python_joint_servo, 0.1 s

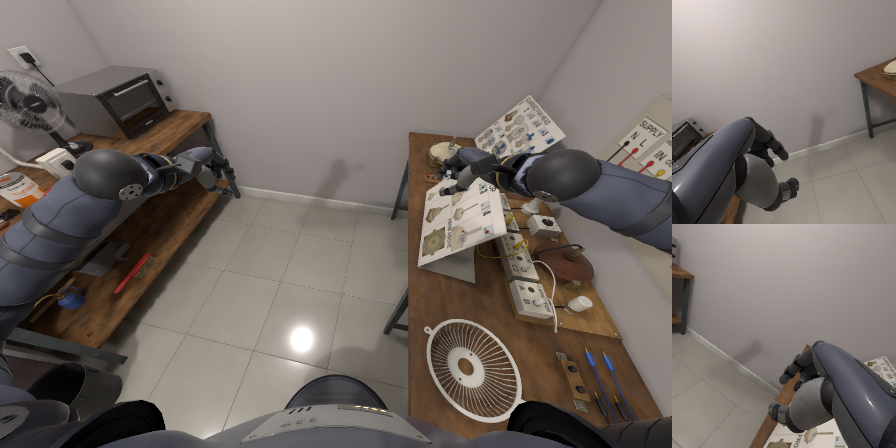R joints 83 76 -81 126 51 -49 67, 540 -249 373, 30 26 -92, 95 0 31, 14, tips 15 26 125, 15 68 126, 7 43 74, -10 40 66, -21 39 60. L joints 35 61 -23 126 49 -67 50, 540 252 373, 30 -26 -92, -95 0 -31, 14, tips 14 -26 124, 15 -68 125, 7 -44 74, -10 -40 66, -21 -39 60. Torso joints 808. Base. Head 0 50. Camera 129 2 715, 64 0 -77, 0 -100 0
right.servo_j([1.457, 1.327, -1.414, 2.201, 0.882, -0.860, 1.170])
right.gripper.move(0.014)
right.move_thumb(0.015, 0.026, 0.125)
right.move_index(0.015, 0.068, 0.126)
right.move_middle(0.007, 0.043, 0.074)
right.move_ring(-0.010, 0.040, 0.066)
right.move_little(-0.021, 0.039, 0.060)
left.servo_j([0.615, 1.070, -0.395, 2.204, 0.858, -1.174, 0.871])
left.gripper.move(0.014)
left.move_thumb(0.014, -0.026, 0.124)
left.move_index(0.015, -0.068, 0.125)
left.move_middle(0.007, -0.044, 0.074)
left.move_ring(-0.010, -0.040, 0.066)
left.move_little(-0.021, -0.039, 0.060)
torso.move(0.808)
base.move(0.000, 0.000, 0.000)
head.move(0.001, 0.871)

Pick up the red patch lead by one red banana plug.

right.servo_j([1.456, 1.330, -1.415, 2.200, 0.884, -0.856, 1.167])
right.move_little(-0.021, 0.039, 0.059)
left.servo_j([0.621, 1.065, -0.399, 2.201, 0.856, -1.178, 0.870])
left.move_thumb(0.014, -0.026, 0.123)
left.move_index(0.015, -0.067, 0.125)
left.move_middle(0.006, -0.044, 0.074)
left.move_ring(-0.010, -0.041, 0.066)
base.move(0.000, 0.000, -0.081)
head.move(0.001, 0.870)
